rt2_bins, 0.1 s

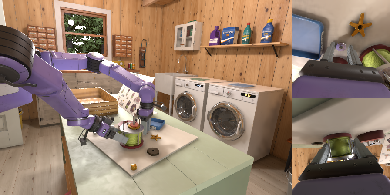R 492 203 51, 66 49 -56, -60 80 0, 80. L 594 337 25, 0 0 -100, -26 -97 0, 42. Base. Camera 651 -466 394, -7 97 -23, 100 8 4

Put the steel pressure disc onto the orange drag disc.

0 128 128 128 128 128 128 65 128 128 128 128 128 128 141 128 128 128
